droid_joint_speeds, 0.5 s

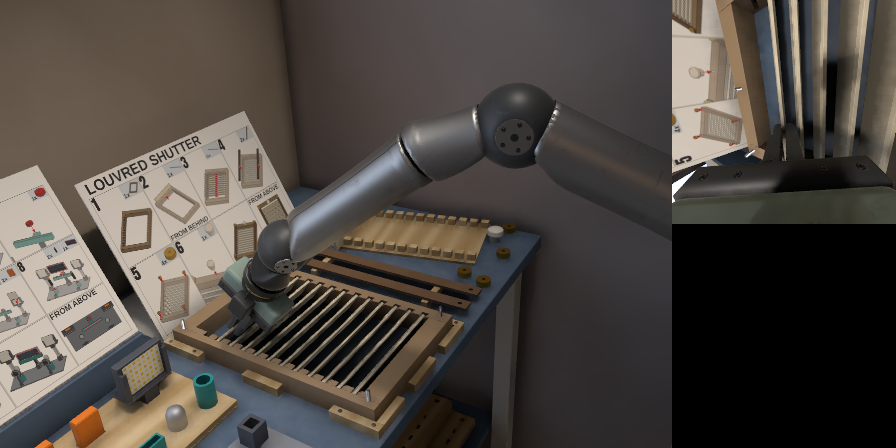R joints -16 57 3 70 -34 24 136, 789 190 834, 57 -2 -82, -82 1 -57, 5. Torso joints 474. Base. Camera 118 818 1459, 52 -73 -45, -83 -55 -8

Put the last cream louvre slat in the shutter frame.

[0.07, -0.20, 0.08, 0.14, 0.04, 0.22, -0.19, 0.82, 0.000, 0.000, 0.000, 0.000]
